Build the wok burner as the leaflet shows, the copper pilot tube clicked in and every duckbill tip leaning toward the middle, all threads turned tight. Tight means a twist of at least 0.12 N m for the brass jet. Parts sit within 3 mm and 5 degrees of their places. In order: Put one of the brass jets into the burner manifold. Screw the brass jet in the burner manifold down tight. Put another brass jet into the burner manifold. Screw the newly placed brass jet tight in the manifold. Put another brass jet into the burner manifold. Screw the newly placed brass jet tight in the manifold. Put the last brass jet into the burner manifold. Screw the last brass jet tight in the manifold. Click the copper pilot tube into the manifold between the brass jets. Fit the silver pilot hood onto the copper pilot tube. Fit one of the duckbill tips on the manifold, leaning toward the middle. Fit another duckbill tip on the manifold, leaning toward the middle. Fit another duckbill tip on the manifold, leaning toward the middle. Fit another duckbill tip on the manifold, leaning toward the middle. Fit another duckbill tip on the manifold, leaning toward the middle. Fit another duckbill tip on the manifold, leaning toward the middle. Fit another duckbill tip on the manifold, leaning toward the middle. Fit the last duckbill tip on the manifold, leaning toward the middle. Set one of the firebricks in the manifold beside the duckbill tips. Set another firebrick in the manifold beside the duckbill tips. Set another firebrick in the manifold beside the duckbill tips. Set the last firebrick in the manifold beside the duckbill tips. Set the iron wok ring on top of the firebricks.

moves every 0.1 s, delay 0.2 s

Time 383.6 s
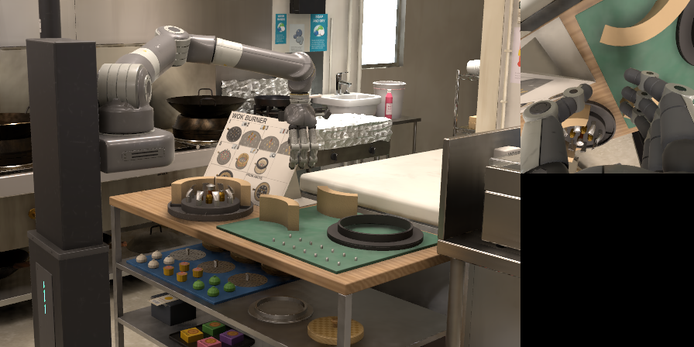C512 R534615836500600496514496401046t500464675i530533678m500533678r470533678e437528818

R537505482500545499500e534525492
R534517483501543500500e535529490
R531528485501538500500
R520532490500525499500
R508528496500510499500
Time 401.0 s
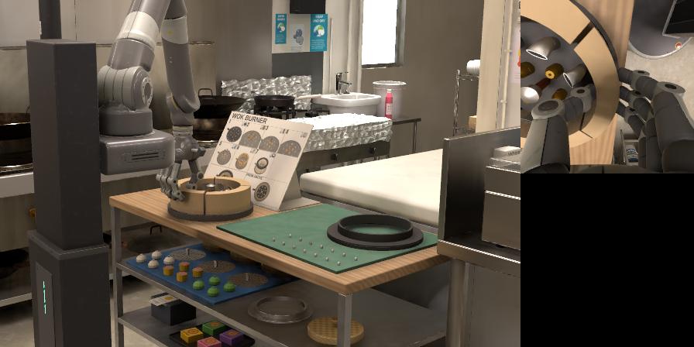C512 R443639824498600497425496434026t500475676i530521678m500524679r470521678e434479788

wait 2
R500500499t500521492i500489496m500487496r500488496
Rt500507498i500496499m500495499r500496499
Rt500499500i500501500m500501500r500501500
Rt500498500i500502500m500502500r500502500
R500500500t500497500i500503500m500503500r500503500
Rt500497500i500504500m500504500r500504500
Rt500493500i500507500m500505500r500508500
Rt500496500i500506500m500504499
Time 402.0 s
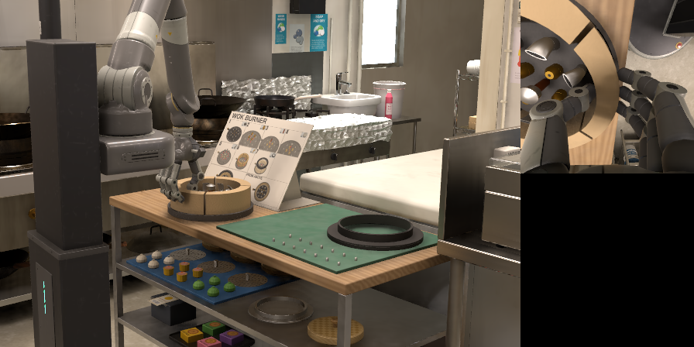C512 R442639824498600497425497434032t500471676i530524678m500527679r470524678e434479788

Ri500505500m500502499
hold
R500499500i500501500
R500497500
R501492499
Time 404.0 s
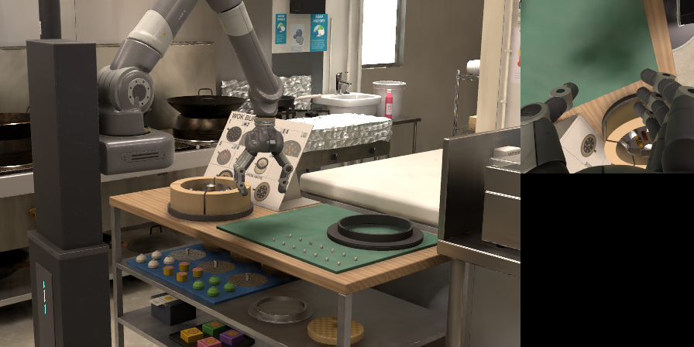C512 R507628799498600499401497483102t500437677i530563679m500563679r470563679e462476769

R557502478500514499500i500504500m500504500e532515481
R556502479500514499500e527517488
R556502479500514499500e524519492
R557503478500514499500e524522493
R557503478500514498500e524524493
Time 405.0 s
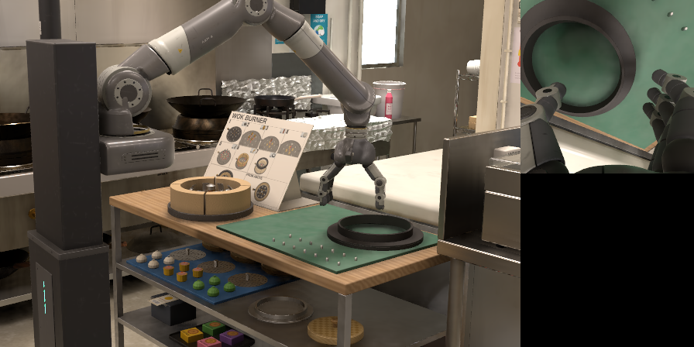C512 R570631775498600500407498537130t500423676i530576678m500576678r470575678e495499754

R517519494500504499500
R506512498
hold
hold
hold
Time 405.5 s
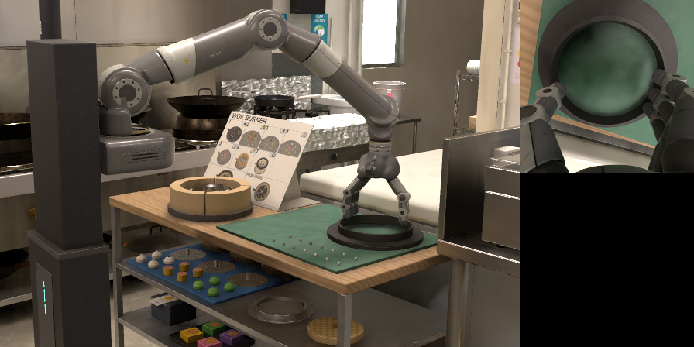C512 R583639770499600500411499546130t500423676i530576678m500576678r470575678e504515752

hold
hold
R499510500
R499519500
R501523499
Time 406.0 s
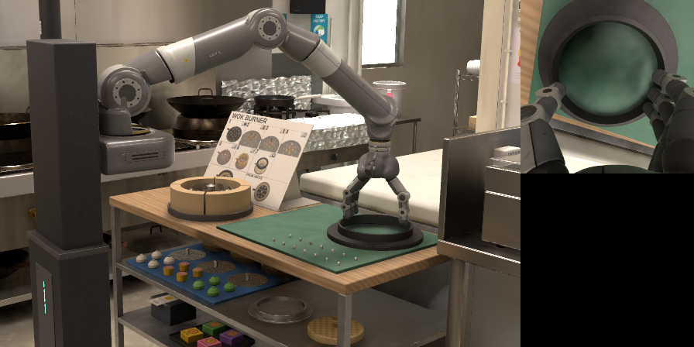C512 R583639770500600500411500546130t500423676i530576678m500576678r470575678e504514752

R503521498t500497500i500502500m500502500r500503500
R502517498t500492500i500509500m500509500r500510500
R501512499t500488501i500513501m500513501r500513501
R501508500
R502507499t500491500i500506500m500506500r500504500
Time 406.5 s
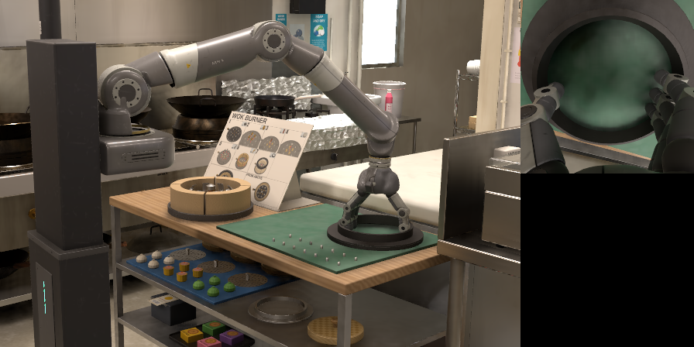C512 R583650770499600500411499546140t500419676i530582678m500582678r470582678e507522752

R501508499t500489497i500506498r500506498
Rt500484495i500506498r500507498
Rt500482493i500507498r500507498
Rt500481492i500508497r500508497
Rt500480491r500510496
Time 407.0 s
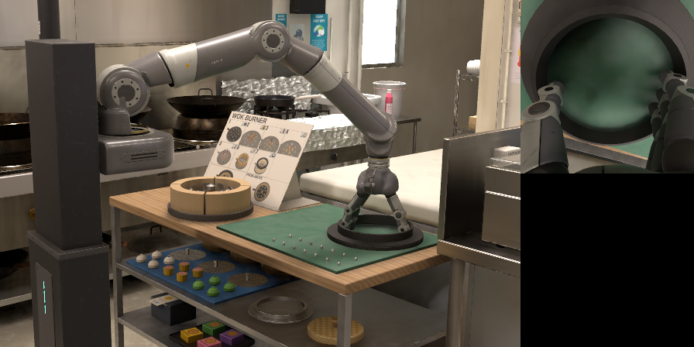C512 R583650770501600500411501546149t500418680i530586680m500591678r470586680e507522752

Rt500479490i500510496r500511495
Rt500477489i500511495r500512495
Rt500476488i500512495r500513494
Rt500474487i500513494r500514494
Rt500473486i500514494r500515493
Rt500471485i500515493r500516493
Rt500470484i500516493r500517492
R502509498t500469483i500517492r500518491
Rt500468482i500518492r500520491
R502507498t500467482i500519491r500521491
R502505498t500466481i500520490r500522490
R502503498i500521490r500523489
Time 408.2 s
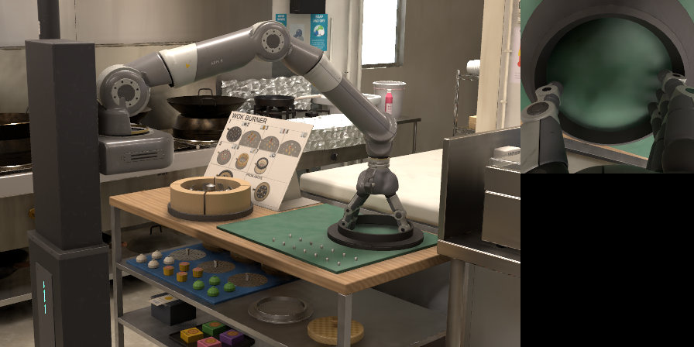C512 R583650770501600500411501546150t500417679i530585680m500590678r470585680e507522752

R502501498t500465480i500523489r500524488
R502499498i500524489r500526488
R502497498i500525488r500527487
R501495498t500465481i500527487r500528486
R501493498i500528487r500530485
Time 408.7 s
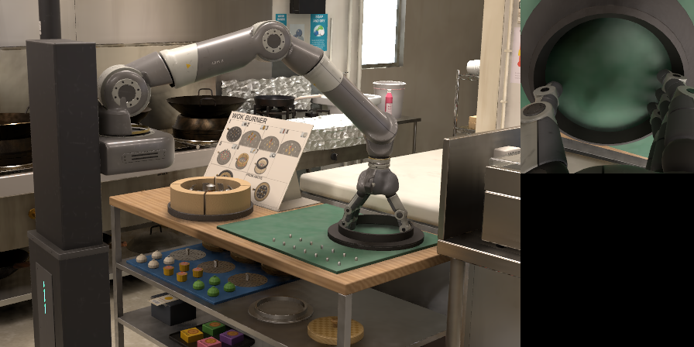C512 R583650770500600500411500546150t500416678i530584680m500590679r470584680e507522752

R501491499i500529486m500502499r500531484
R501489499i500530485r500532483
R501488500i500531484r500533483
R500488500t500464480i500531483r500533482
Ri500532483r500534481
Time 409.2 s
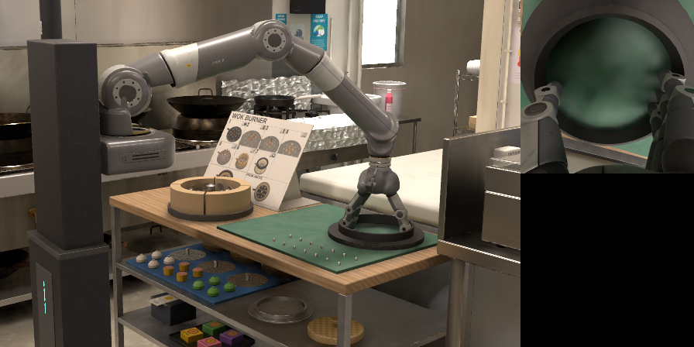C512 R584649769500600500411500546150t500417679i530585680m500590678r470584680e507521751

Rt500462479i500532482m500499500r500534480
Rt500461478r500535479
Rt500460477i500532481
R499493500t500459476i500533480r500535479
R497487502t500458476i500533480r500536479
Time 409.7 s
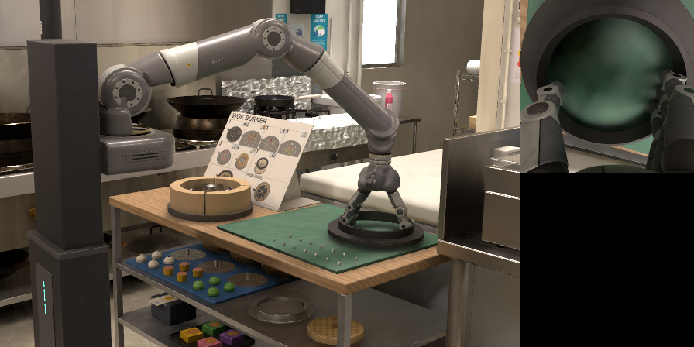C512 R584648769500600500411500546148t500419680i530587680m500590678r470587680e506520751

R493480504t500457475i500534480m500501500
R484477509i500535480r500537478
R477478513t500457474i500536480r500538478
R470481518t500456473i500536479r500539477e481472513
R466482520i500536478
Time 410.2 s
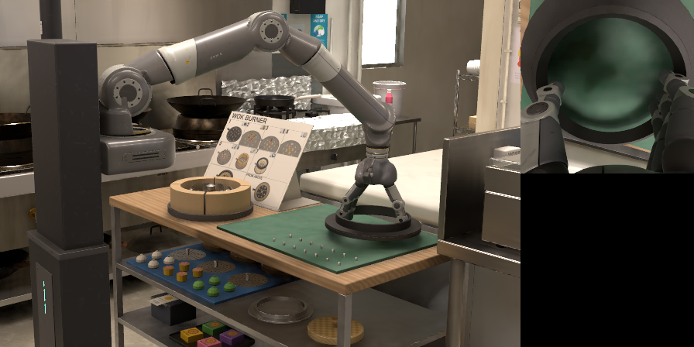C512 R581643771500600500411500546149t500418680i530587679m500591678r470586679e504514752

R463483522t500454472i500536478r500539476
R463484522t500454472i500537478
R462486522500499501500i500538478r500540475
R462486522i500538477r500541474
R463485522i500539476
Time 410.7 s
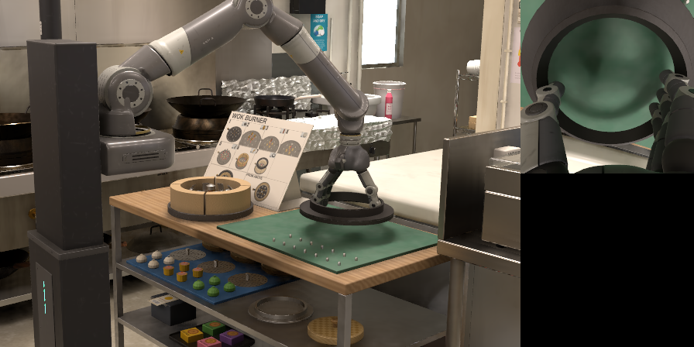C512 R563636782501600500411500546149t500419679i530587679m500591678r470587679e493500759

R463485522r500542473
R463486522i500540475
R463486521500499501500
R463486521i500540474r500543473e475483511
R463486521i500541473
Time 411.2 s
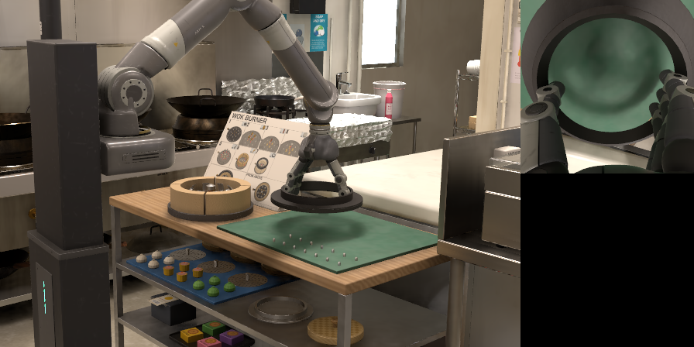C512 R542631795500600500411500546149t500419680i530588680m500591678r470587679e481489765

R463486522
R463485522i500542472r500543472
R463485521
R463486521500499500500
R463486522i500542472r500544471
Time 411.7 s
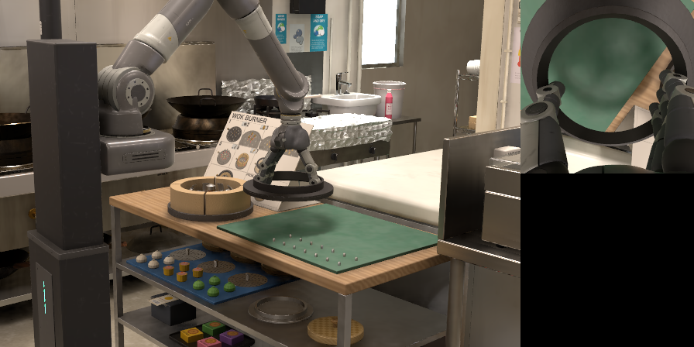C512 R522626807500600500411500546149t500419680i530588680m500591678r470587679e469482770

R463486522500499501500
R464485522
R464486521
R463486522i500543472e476491503
R462486521i500543471r500545470e476492503
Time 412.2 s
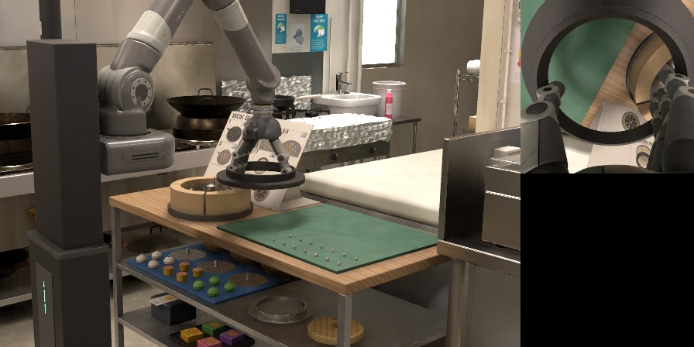C512 R502621819500600499411501545148t500419680i530588679m500591678r470587679e456476773

R463485521i500544471e478492502
R464486521
R463490522i500544471
R463494522501498501500i500544470
R466501520r500545469
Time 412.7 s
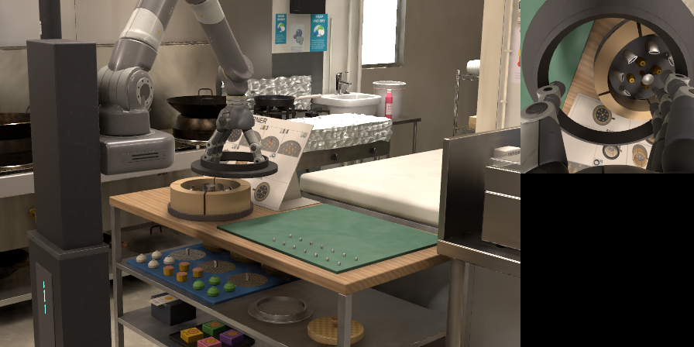C512 R482616831500600499411501545148t500420680i530588679m500591678r470588679e444473776

R471509516
R481516511
R490518506
R496515501
R499509499
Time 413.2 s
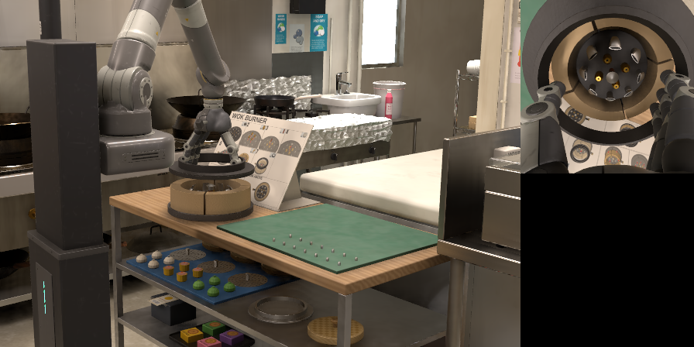C512 R465621841500600500410500544148t500420680i530589678m500591678r470588679e438476783

R500502498500500500500
Ri500544471
hold
hold
R501497499i500543471
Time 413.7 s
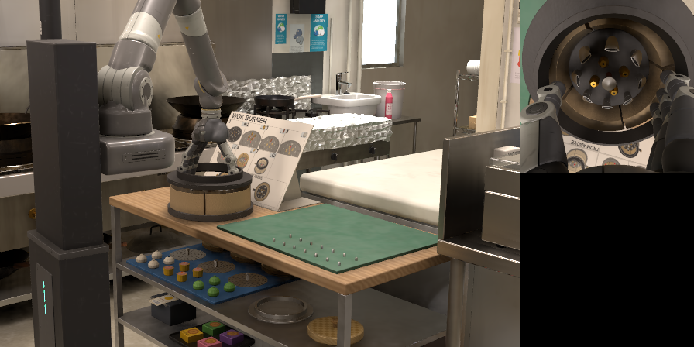C512 R464627841500600499410501544147t500420680i530589679m500591678r470588679e439479787

R501499499
R501500499500500499500
R501499500
R500499499i500544470
R500499499
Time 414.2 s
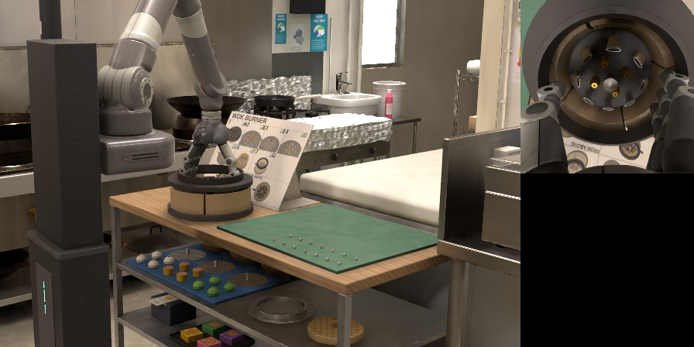C512 R465629841501600499410501544147t500420680i530589679m500591678r470588679e439480788

R500499499
R500499500
hold
hold
R500498499t500473487i500522487m500495500r500522487
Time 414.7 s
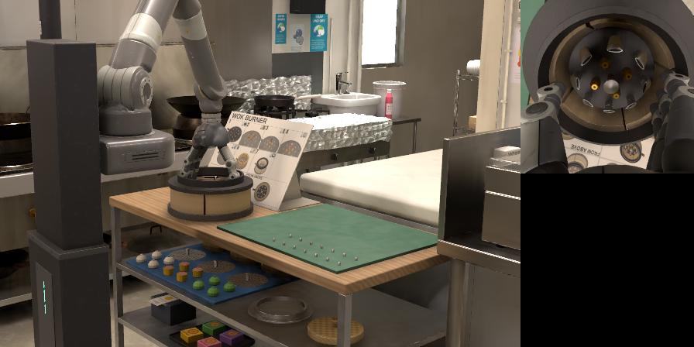C512 R465631841502600499410502544147t500420680i530589679m500591678r470588679e439482789

Rt500489494i500497497m500488500r500498497
Rt500494496i500493499r500493499
Rt500497497m500496499
R501499498t500500498i500494501m500499500r500495501
R500499499t500500499r500497501
Rt500498500i500497501m500498501r500497501
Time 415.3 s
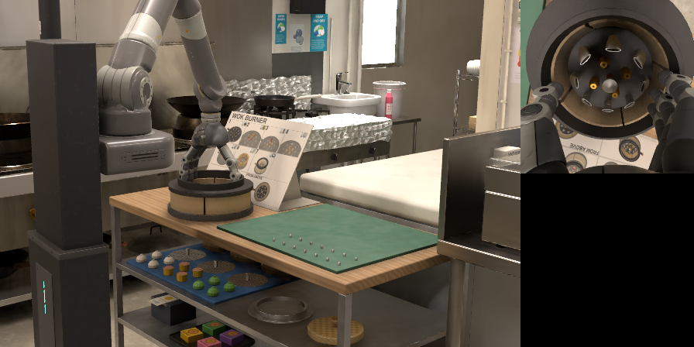C512 R464630841501600500410501544138t500418677i530583677m500579678r470582677e440481789

R499498499t500502501i500496501m500497501r500496501
R500498499
R500498500m500498500
R499498500t500499499i500502500m500502500r500502500
R499498500m500502499r500502499
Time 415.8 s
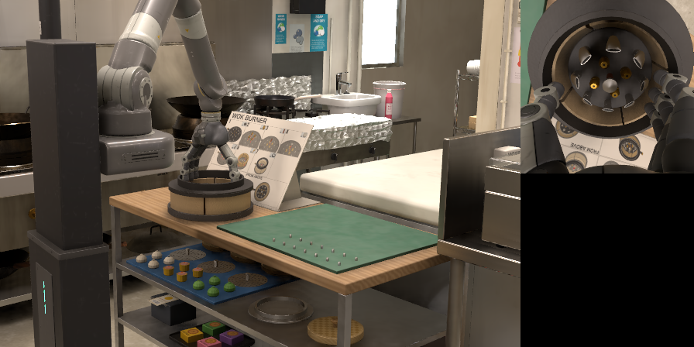C512 R464630841501600500410501544135t500420677i530577678m500577679r470577679e440481788

hold
R500499500
hold
hold
R500486500e493493494
R500472500t500496499i500504499m500504500r500504500
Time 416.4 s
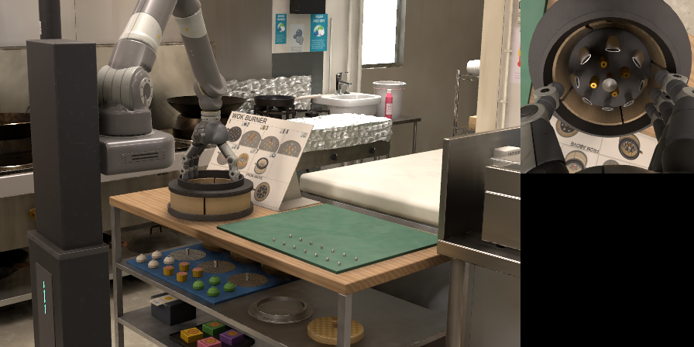C512 R464629841501600499410501544137t500419676i530579679m500579678r470579678e439480788

R499462500t500491500i500507500m500512500r500512500
R501459499t500492501i500507501
R501457500500500501500i500507500
R500457500t500496500i500505500
R500463500
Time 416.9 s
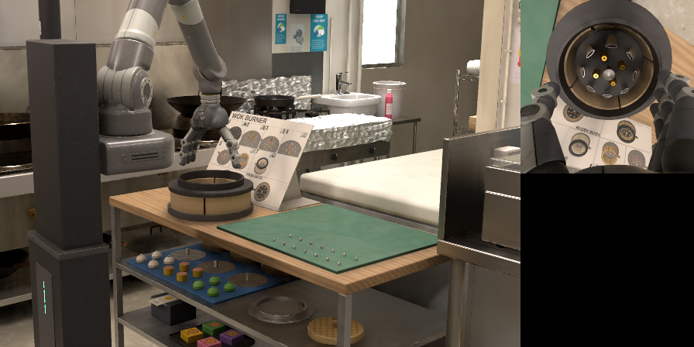C512 R464614841501600500410501544152t500411676i530586678m500590678r470590678e435473780

R500471500i500501500
R501484500
hold
R500500500
hold
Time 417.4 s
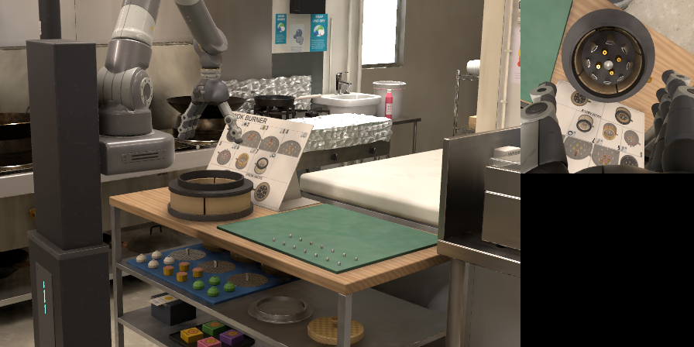C512 R464596841500600500410500544152t500407676i530591678m500591678r470591678e433466770

hold
hold
hold
hold
hold
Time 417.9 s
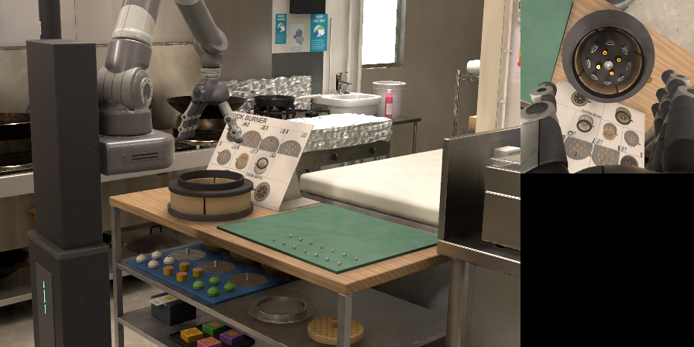C512 R464596841500600500410500544152t500407676i530591678m500591678r470591678e433466770

hold
hold
hold
hold
hold
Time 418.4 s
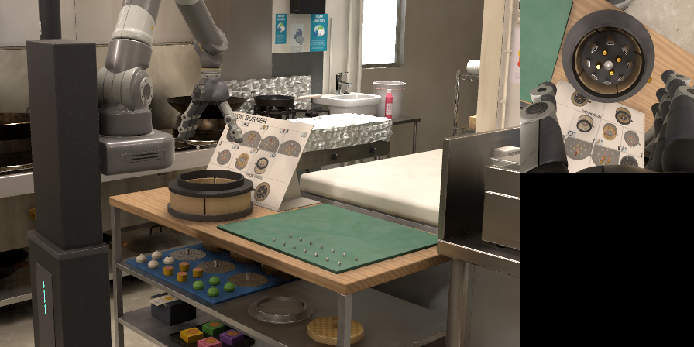C512 R464596841500600500410500544152t500407676i530591678m500591678r470591678e433466770

done
